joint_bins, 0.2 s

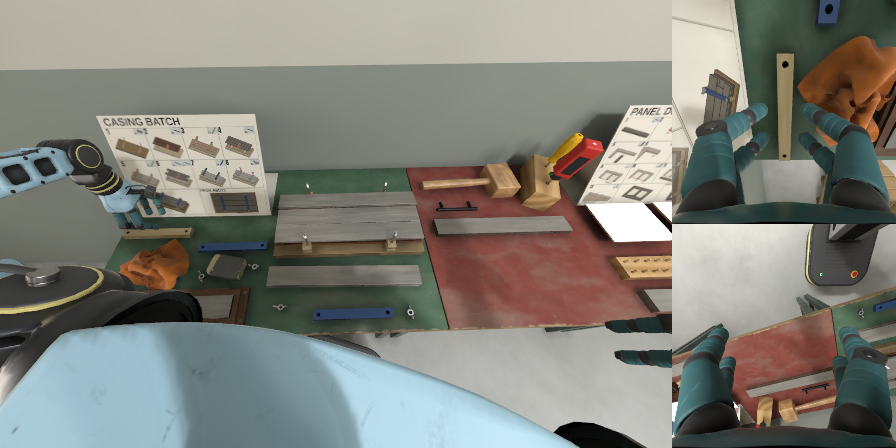R joints 81 121 -62 139 109 -99 -69, 244 -401 291, 0 0 -100, 0 100 0, 112, tips 19 -66 131, 19 66 131, -19 66 131, -19 -66 131. L joints 45 102 -74 86 102 -63 0, 307 616 92, 0 -1 -100, -95 -30 0, 33, tips 19 25 131, 19 -25 131, -19 -25 131, -19 25 131. Torso joints 733. Base. Head 16 58. Camera 117 20 618, 51 14 -85, 27 -96 0

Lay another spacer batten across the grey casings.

128 128 128 128 128 128 128 255 128 128 128 128 128 128 128 128 128 128 128 128 127 127 126 116 134 128 116 77 128 128 128 128 128 128 128 128 128 128 128 128 128 128 128 128 128 128
